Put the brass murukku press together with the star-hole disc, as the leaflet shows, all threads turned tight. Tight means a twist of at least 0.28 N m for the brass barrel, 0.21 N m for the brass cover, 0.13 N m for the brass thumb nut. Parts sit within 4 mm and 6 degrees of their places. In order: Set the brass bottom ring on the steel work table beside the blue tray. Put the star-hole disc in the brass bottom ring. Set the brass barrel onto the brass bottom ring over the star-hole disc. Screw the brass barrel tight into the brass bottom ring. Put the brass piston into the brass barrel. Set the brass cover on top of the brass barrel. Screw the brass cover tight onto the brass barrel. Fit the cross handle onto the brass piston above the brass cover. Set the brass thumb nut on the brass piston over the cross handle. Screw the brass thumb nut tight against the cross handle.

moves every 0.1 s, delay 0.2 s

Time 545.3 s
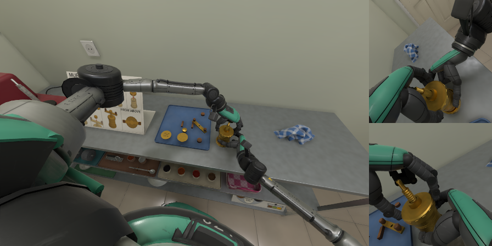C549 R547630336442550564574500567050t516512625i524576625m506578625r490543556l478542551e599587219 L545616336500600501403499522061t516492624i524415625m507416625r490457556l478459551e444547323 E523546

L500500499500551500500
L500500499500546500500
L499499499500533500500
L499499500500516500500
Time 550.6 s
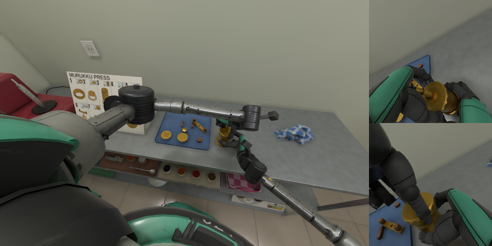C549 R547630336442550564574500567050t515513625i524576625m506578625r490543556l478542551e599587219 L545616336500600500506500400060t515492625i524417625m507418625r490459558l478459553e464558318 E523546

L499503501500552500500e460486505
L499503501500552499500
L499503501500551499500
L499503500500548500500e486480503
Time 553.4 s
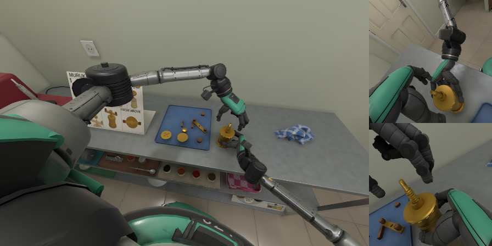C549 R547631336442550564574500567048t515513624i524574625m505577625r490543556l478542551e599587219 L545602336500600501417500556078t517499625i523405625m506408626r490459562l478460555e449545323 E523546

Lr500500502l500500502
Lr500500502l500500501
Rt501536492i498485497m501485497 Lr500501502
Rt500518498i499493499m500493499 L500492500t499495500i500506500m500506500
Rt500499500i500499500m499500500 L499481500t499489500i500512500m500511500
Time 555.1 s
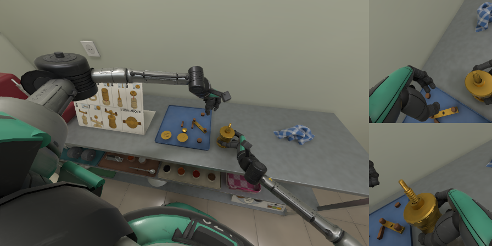C549 R547631336442550564574500567055t515510625i524579625m506579625r490543559l478542554e599587219 L527601354501600499439500421024t516472623i523433625m506434624r490460565l479461559e427538321 E523546

Rt501518498i499491499m500491498r500499500l501499500 L479515522500446501500e528509505
Rt501513499i500495500m500494499 L479515521499446501500e532511504
Rt500509499i500498500m500496499r500500497l501501498 L480519518499450501500e534514503
Rt500506500i500499500m500498500r500500497l501501498 L483523515499458502500
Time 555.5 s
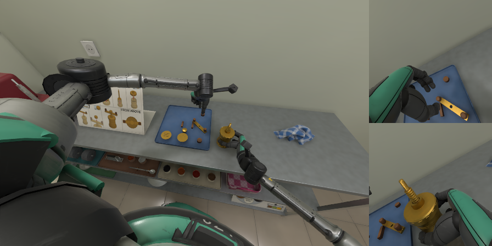C549 R547631336442550564574500567049t515512624i523576625m506578625r490541562l478540556e599587218 L518607363501600500511500401031t515476624i524430625m507430625r490460566l479461560e435542322 E523546

Rt500504500i500500499l500501498 L488528510499471502500
Rt500502500i500501500m500499500r500501498 L494527505500485501500
Rt500502500r500501500 L497522502
Rt500501500r500500502l501499501 L499511500
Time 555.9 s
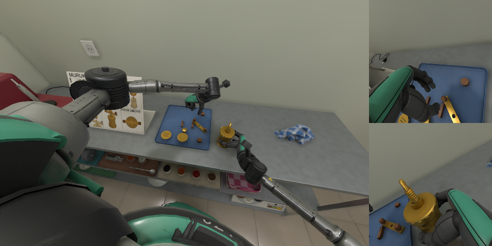C549 R547630335442550564574500567051t515511625i524576625m506578625r490541559l479541554e599587218 L512616369500600500559500419031t515476624i524430625m507430625r490460566l479461560e446548323 E523546

Rm500500499r500500503l501499502
Rt500501500i500501500l501499503
Rt500503500i499500500m500499500r500500502
Rt500507500i500498500m500497500l500500501
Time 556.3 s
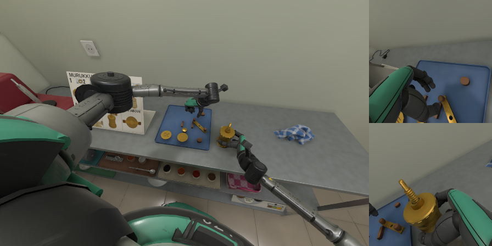C549 R547630336442550564574500567053t515510625i524577625m506579625r490541561l479540555e599587218 L511621369500600500560500420031t515476624i524430625m507430625r490460566l479461560e448551322 E523546

Rt500511499i500496500m500496500r500500498l500501498
Rt500509499
Rt500508499m500496499r500500497
Rt500505500m500497500r500501498l500501498
Rt500504500i500499500l500500499
Rt500503500m500498500r500500501l500500501
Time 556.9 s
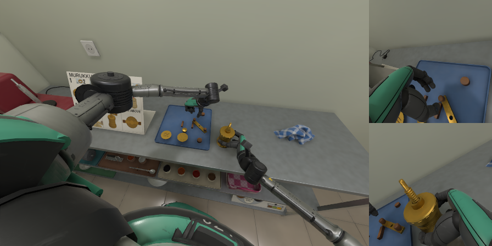C549 R547630336442550564574500567051t515511624i524576625m506578625r490542559l478541553e599587218 L511621369500600500560500420031t515476624i524430625m507430625r490460566l479461560e448550322 E523546

Rt500503500i500501500r500499502l501499502 L500501500
Rr500499503l501499503 L498509501
Rt500502500m500499500 L497519501
Rr500500502l500499502 L497525500
Rr500500502 L499525500
Rl500500501 L500519500e505505498
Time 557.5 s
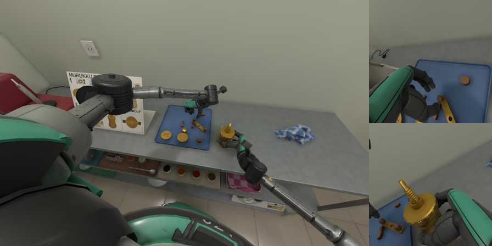C549 R547630336442550564574500567052t515511625i524577626m506578625r490541562l479540556e599587218 L511625370500600500560500420031t515476624i524430625m507430625r490460566l479461560e448552322 E523546

Rl500500501 L500513499
Rr500500501 L500505500
hold
Rt500502500
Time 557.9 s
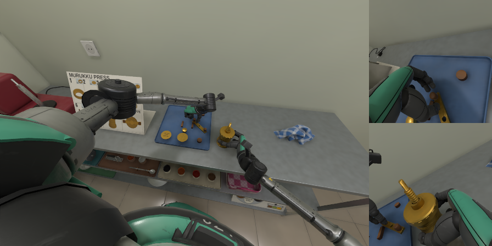C549 R547630336442550564574500567052t515510625i524577626m506578625r490541564l479539558e599587218 L510633370500600500560500420031t515476624i524430625m507430625r490460566l479461560e450555321 E523546

hold
L500500500t500498500i500501500m500503500
Rl500500501 Lt500496500i500504500m500505500
Lm500505500
Lt500496500i500504500m500505500
Rr500500501 Li500504501m500505500
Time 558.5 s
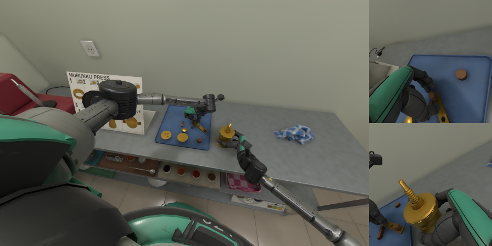C549 R547630336442550564574500567052t515510625i524577626m506578625r490541564l478539558e599587218 L510634370500600500560500420027t515475624i524432625m507433625r490460566l479461560e450556321 E523546

Lt500497501i500504501m500506500
Lt500497500i500505500m500506500
Lt500496500i500507499m500506500
Lt500495500i500507500m500506500
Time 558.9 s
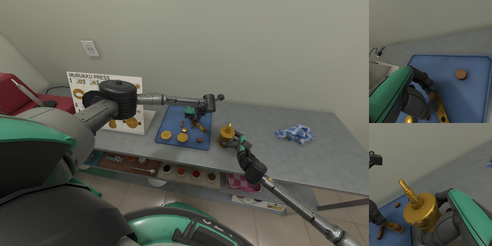C549 R547630336442550564574500567052t515510625i524577626m506578625r490541565l478539559e599587218 L510634370500600500560500420018t515471624i524437626m507440626r490460566l479461560e450556321 E523546

Lm500504500
Lt500497499i500501499m499502499
Lt501492497i499502498m499503497r500500498l500500498
Lt501487495i499504497m499505496r500500497
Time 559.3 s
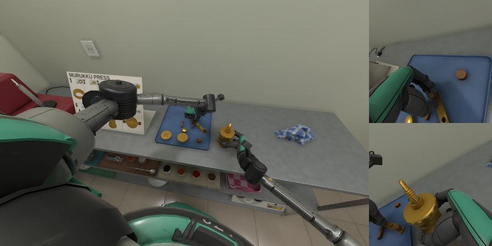C549 R547630336442550564574500567052t515510625i524577626m506578625r490541565l478539559e599587218 L510634370500600500560500420010t515468625i524443626m507445626r490460566l479461560e450556321 E523546

Lt501487496i498506498m500505497l501500497
L500498500i498508498r500500497
L500489499r500500497l501499497
L500479498500502500500i499508497m500504499
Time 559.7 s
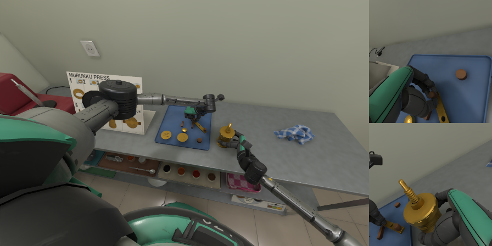C549 R547630336442550564574500567052t515510625i524577626m506578625r490541565l478539559e599587218 L510634369500600500560500420007t516466624i524442625m506446624r490460564l479461558e450556320 E523546

L501477496500513500500r500500497l500500498
L501481493500527500500l500500498
L500488494500539500500r500499497l500500498e463484501
L500494495500547500500e459484498
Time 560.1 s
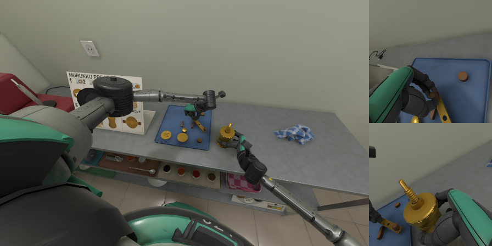C549 R547630336442550564574500567052t515510625i524577626m506578625r490541565l478539559e599587218 L510627369500600500554500416007t515467624i524443625m506447624r490460560l479460555e447553321 E523546

Rr500500499l501500499 L501496496500551500500m499502499r500499498l500499498e460486495
L501497496500552500500e461487492
L501497495500552499500e468487492
L501498495500551499500r500499499l500499499e476486494
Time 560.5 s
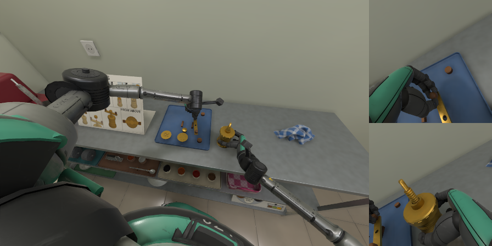C549 R547630336442550564574500567052t515510625i524577626m506578625r490541565l479539559e599587218 L511624366499600500494500400007t515467624i524443625m506447625r490459558l478460552e431547321 E523546

L501498495500544499500e486483497
L501498497500536499500e496484500
L501497498500532499500r500498499
L501499498500530500500
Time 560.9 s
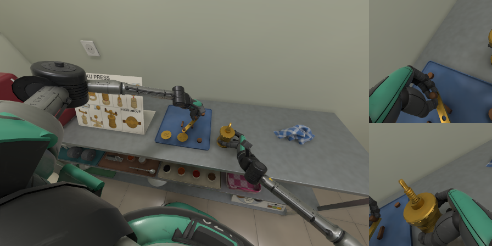C549 R547630336442550564574500567052t515510625i524577626m506578625r490541564l479539558e599587218 L511624363499600500430500428007t515467624i524443625m506447624r490458556l478458551e421541319 E523546

Rt500503500 L501499497500529500500
L501499496500530500500e500521498
L500499495500531500500e500530496
L500500495500533500500e507528498
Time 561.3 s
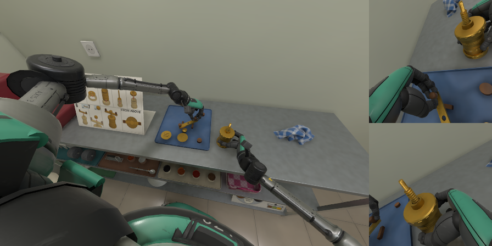C549 R547631336442550564574500567052t515510625i524577626m506578626r490541564l479539558e599587218 L511624363499600500406500465007t515467624i524443625m506447624r490457555l478458551e422539319 E523546

Rt500502500 L501499495500533499500
L501499496500522499500
L501499499500509500500t502487496i498508497m501501500
hold
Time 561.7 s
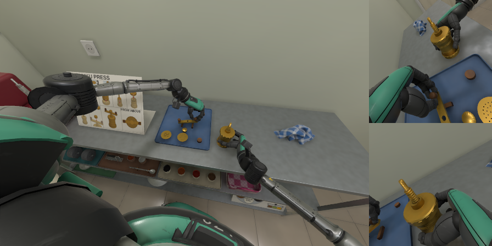C549 R547630335442550564574500567052t515511625i524577626m506578626r490541564l479539558e599587218 L511623360500600500401500510007t515467624i524443625m506447624r490457555l478458551e424549318 E523546

Rt500503500i500499500
hold
L498502500500495500500
L497505500500492500500
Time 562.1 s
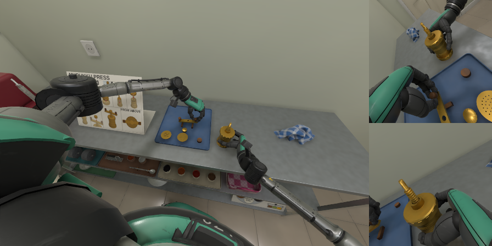C549 R547630336442550564574500567052t515510625i524577626m506578626r490541564l479539558e599587218 L512623360500600500402500518007t515467624i524443625m507447625r490457555l478458551e426550319 E523546

L497507500500494501500
L499508500
Rt500502500 L501509500
L501509500
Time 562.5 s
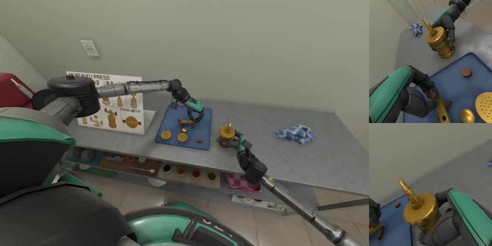C549 R547630336442550564574500567052t515511625i524576626m506578626r490541564l479539558e599587218 L511625360500600500401500511007t515467624i524443625m507447625r490457555l478458551e424550318 E523546

L500508500
L499508500
hold
Rr500500501l500500501 L500501500
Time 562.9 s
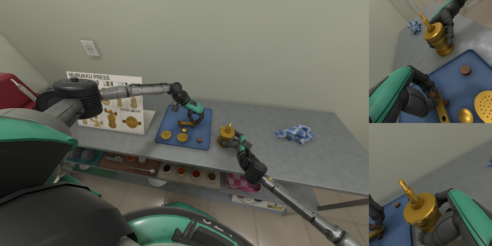C549 R547630336442550564574500567052t515510625i524576626m506578626r490541564l479539558e599587218 L511629360500600500401500510007t515466624i524443625m507447625r490457555l478458551e425552318 E523546

hold
hold
L500500500t501494498i499505498m500501499
Lt500501500i500501500m500501500
Li500499500m500499500
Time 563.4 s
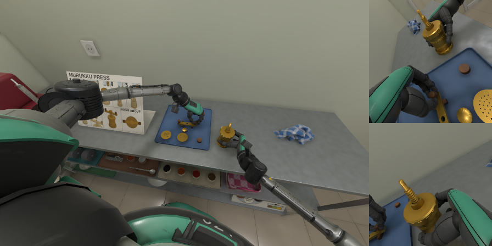C549 R547630336442550564574500567052t515510625i524576626m506578626r491541565l479539559e599587218 L511630360500600500401500510006t515465624i524442625m507446625r490457555l478458551e426553318 E523546

Lt500502500i500498500m500498500
Lt500502500i500498500m500497500
Lt500502500i500497500m500497500
Lt500507500i499493500m500488500r500502504l500501503
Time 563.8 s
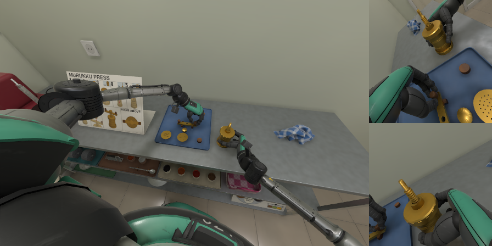C549 R547630336442550564574500567052t515510625i524576626m506578626r491541565l479539559e599587218 L511631361500600500401500510010t515468624i525440626m507445625r490457555l478458551e426553318 E523546

Lt500505500
Lr500502507l501502506
Lr500500504l500500503
Lr500500504l500500503
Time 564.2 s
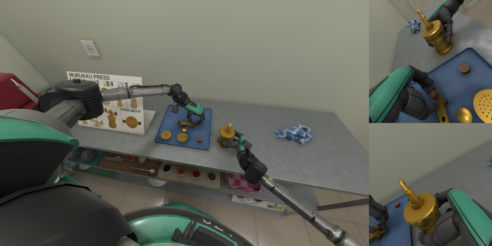C549 R547630336442550564574500567052t515510625i524576626m506578626r491541565l479539559e599587218 L511631360500600500401500510023t515473624i524434626m507435625r490458558l478459553e426553318 E523546

Ll500500502
L499494500500498500500r500500502
L497485500500497500500r500500502
L495481501500489500500l501500501
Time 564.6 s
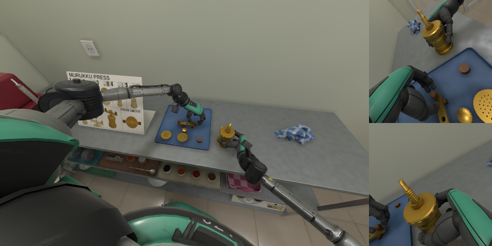C549 R547630336442550564574500567052t515510625i524576626m506578626r491541565l479539559e599587218 L511631361500600500401500510026t515474624i524433626m507432625r490459564l478460557e426553318 E523546

L493487501500476500500r500501501e481481497
L493493501500467500500
L493494501500465500500l500501501
L493495500499466500500e486496494
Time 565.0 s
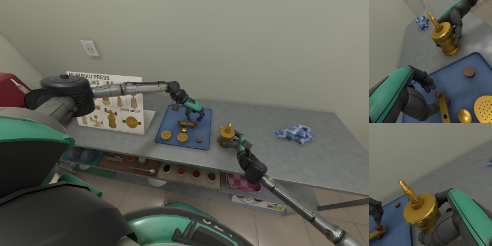C549 R547630336442550564574500567052t515510625i524576626m506578626r491541565l479539559e599587218 L509625361499600500400499492026t515474624i524433626m507432625r490459566l479460558e420548317 E523546

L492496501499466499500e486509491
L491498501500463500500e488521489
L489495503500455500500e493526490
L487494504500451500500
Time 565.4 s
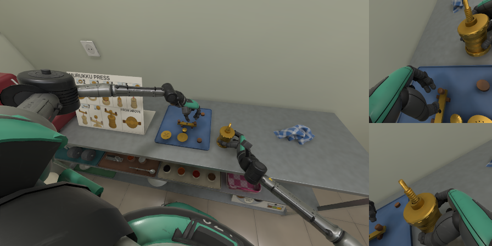C549 R547630336442550564574500567052t515510625i524576626m506578626r491541565l479539559e599587218 L506623361500600499416499446026t515474624i524433626m507432625r490460566l479461559e414545314 E523546

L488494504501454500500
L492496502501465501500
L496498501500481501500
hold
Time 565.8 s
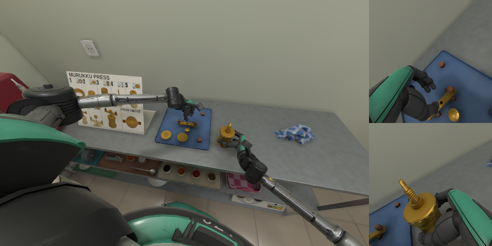C549 R547630336442550564574500567052t515510625i524576626m506578626r491541565l479539559e599587218 L501620362501600500465500406026t515474624i524433626m507432625r490460566l479461559e413553312 E523546

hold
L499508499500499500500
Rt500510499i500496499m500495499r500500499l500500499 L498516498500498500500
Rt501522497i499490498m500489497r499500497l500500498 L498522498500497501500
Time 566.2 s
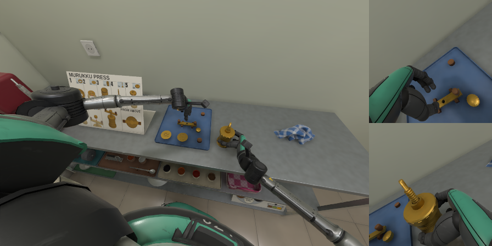C549 R547630336442550564574500567052t515510625i524576626m506578626r491541565l479539559e599587218 L500620363500600500481500402026t515474624i524433626m507432625r490460566l479461559e415554312 E523546

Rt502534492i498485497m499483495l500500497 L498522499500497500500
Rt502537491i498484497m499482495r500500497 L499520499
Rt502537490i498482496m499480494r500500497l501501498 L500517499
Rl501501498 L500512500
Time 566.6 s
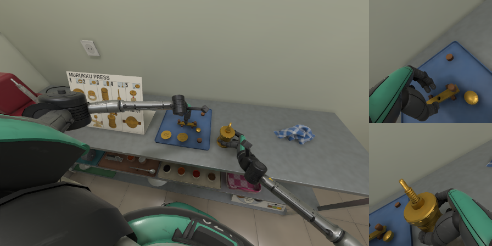C549 R547630336442550564574500567048t515513624i524574625m506577625r490541563l479539557e599587218 L500628362500600500485500401026t515474624i524433626m507432625r490460566l479461559e416558312 E523546

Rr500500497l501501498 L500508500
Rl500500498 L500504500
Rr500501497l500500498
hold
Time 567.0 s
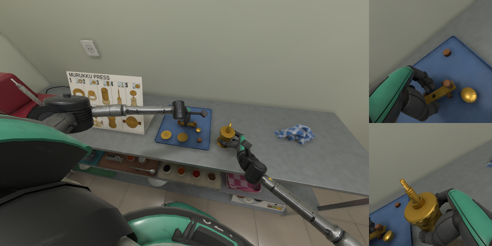C549 R547630336442550564574500567047t515514624i523574625m506577625r490541560l479540554e599587218 L499633362500600500485500401026t515474624i524433626m507432625r490460566l479461559e417560311 E523546

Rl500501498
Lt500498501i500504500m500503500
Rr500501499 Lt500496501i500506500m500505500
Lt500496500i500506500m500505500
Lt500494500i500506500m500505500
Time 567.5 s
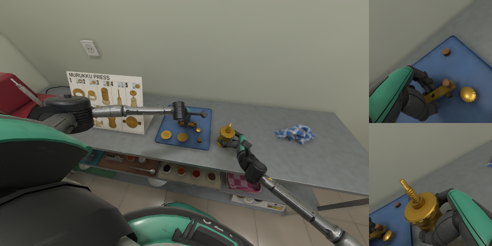C549 R547630336442550564574500567047t515514624i523574625m506577625r490541557l478541551e599587218 L500634362500600500485500401025t515474624i524434626m507433625r490460566l479461559e417560311 E523546

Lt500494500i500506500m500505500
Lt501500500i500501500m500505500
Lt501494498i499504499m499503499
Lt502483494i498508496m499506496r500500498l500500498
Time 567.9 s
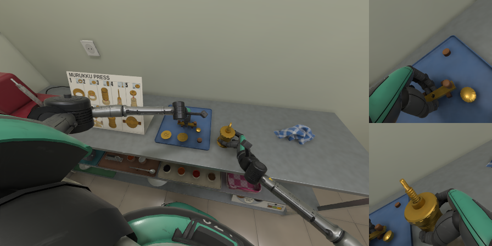C549 R547630336442550564574500567047t515514624i523574625m506577625r490542556l478541551e599587218 L500634362501600500485500401015t515470625i524440626m507439626r490460566l479461559e417560311 E523546

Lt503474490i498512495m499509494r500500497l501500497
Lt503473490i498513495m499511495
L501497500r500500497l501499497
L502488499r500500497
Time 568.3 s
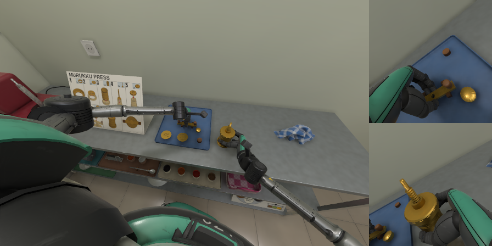C549 R547630336442550564574500567047t515514624i523574625m506577625r490542556l478541551e599587218 L499634362500600500485500401013t515468624i524441625m506440625r490460564l479461558e417560311 E523546

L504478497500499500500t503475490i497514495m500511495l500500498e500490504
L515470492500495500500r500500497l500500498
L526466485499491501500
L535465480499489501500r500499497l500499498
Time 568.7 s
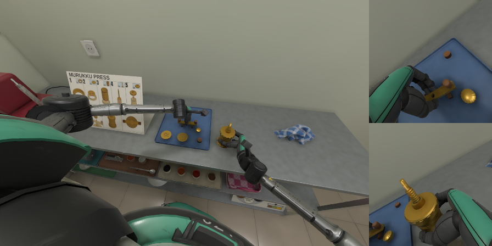C549 R547630335442550564574500567047t515514624i523574625m506577625r490542556l478541551e599587218 L500630362501600500485500401012t515468624i525441626m506440625r491460561l479460555e417559312 E523546

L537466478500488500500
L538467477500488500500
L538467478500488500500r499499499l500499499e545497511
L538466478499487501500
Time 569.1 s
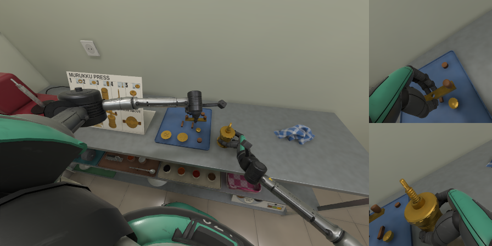C549 R547630336442550564574500567047t515514624i523574625m506577625r490542556l478541551e599587218 L513616355500600500500500400012t515467624i524441626m506440625r491459558l479459552e428558316 E523546

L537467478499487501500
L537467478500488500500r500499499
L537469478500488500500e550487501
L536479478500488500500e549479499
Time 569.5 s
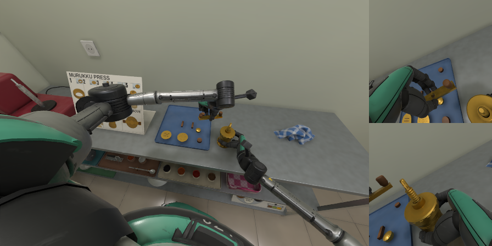C549 R547630336442550564574500567047t515514624i523574625m506577625r490542556l478541551e599587218 L528602345500600500519500402012t515467624i524441626m506440625r490458557l478459552e447557320 E523546

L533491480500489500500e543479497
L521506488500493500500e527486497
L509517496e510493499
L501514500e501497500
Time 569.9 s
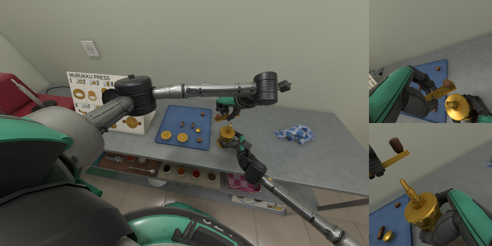C549 R547631336442550564574500567047t515514624i523574625m506577625r490542556l478541551e599587218 L543593337500600500536500407012t515467624i524441626m506440625r490458556l478458551e467551320 E523546

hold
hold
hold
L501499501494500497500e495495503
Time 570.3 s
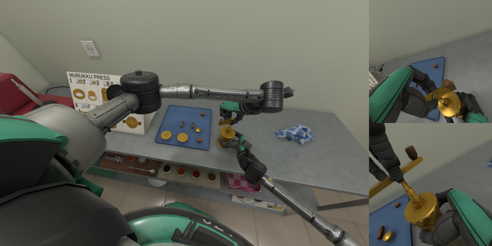C549 R547631336442550564574500567047t515514624i523574625m506577625r490542556l478541551e599587218 L545598336500600500538500407012t515467624i524441626m506440625r490458556l478458551e470549319 E523546

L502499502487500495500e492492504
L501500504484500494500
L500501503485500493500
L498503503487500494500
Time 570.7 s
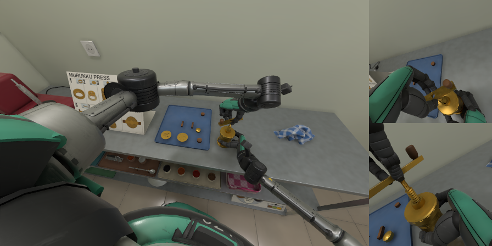C549 R547630336442550564574500567047t515514624i523574625m506577625r490542556l478541551e599587219 L545598336503600491538491408012t515467624i524441626m506440625r490458556l478458551e468547320 E523546

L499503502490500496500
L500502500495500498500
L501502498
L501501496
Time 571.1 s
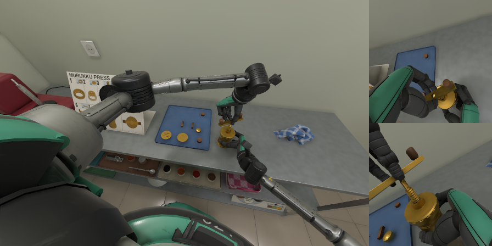C549 R547631336442550564574500567047t515514624i523574625m506577625r490542556l478541551e599587218 L546600336511596473536471411012t515467624i524441626m506440625r490458556l478458551e464549321 E523546

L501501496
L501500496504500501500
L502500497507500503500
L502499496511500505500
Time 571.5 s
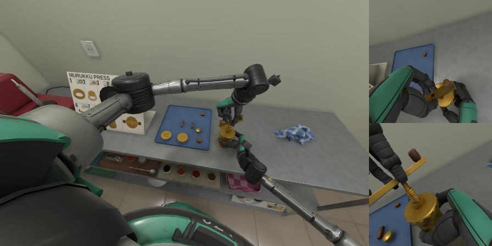C549 R547631336442550564574500567047t515514624i523574625m506577625r490542556l478541551e599587218 L546600335512595472536469412012t515467624i524441626m506440625r490458556l478458551e464550320 E523546

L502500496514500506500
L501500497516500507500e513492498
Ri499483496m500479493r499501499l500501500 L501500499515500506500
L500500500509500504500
